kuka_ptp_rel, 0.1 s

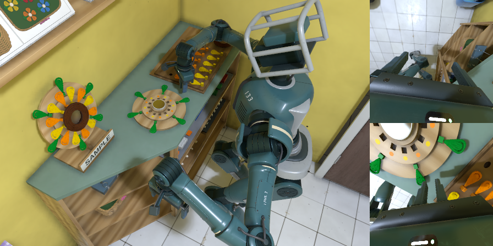R joints 81 41 -73 116 -92 102 38, 400 -142 863, 1 1 -100, 58 -82 0, 20. L joints 146 96 -122 117 -83 113 -90, 309 445 935, 0 -1 -100, 91 -40 0, 110. Torso joints 264. Base. Camera 192 827 1840, 12 -61 -78, -97 -23 3

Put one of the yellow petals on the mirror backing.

R: PTP_REL {A1 -0.50, A2 3.35, A3 0.70, A4 3.25, A5 0.61, A6 0.01, A7 8.74}
